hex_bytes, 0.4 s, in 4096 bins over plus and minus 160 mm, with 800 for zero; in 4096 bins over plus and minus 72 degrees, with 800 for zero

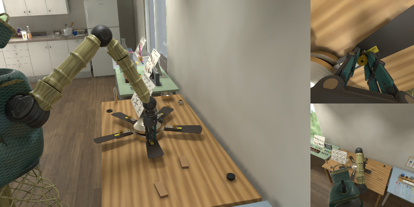R -60 848 1485, 0 100 0, -61 0 -79, 24. Base. Camera 1708, -2 39 92, 100 4 0

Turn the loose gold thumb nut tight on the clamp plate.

7FD8057FE8057FFA8DDF2800800800
